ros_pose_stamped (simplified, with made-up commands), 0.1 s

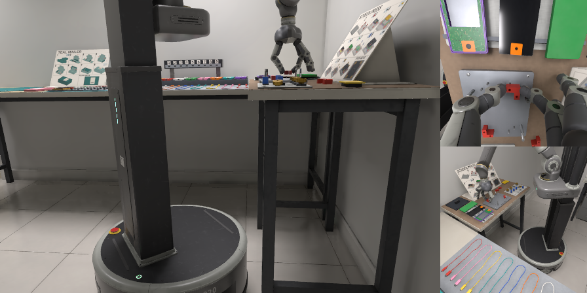R 564 -40 903, 3 -2 -100, 78 -62 4, 25, tips 0 -26 176, 30 94 177, 0 22 178, -30 95 176. Base. Camera -380 -998 909, 51 82 -26, 85 -53 -2
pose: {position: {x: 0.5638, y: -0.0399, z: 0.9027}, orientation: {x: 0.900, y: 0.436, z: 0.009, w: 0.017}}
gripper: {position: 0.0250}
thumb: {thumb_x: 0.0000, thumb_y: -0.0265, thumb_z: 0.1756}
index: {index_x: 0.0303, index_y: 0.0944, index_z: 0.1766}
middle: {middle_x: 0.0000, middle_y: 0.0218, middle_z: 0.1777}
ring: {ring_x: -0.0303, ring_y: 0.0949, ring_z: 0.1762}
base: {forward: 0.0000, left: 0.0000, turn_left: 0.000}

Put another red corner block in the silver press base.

pose: {position: {x: 0.5643, y: -0.0399, z: 0.8998}, orientation: {x: 0.900, y: 0.436, z: 0.011, w: 0.012}}
gripper: {position: 0.0100}
thumb: {thumb_x: 0.0000, thumb_y: -0.0192, thumb_z: 0.1728}
index: {index_x: 0.0303, index_y: 0.0940, index_z: 0.1767}
middle: {middle_x: 0.0000, middle_y: 0.0109, middle_z: 0.1738}
ring: {ring_x: -0.0303, ring_y: 0.0950, ring_z: 0.1761}
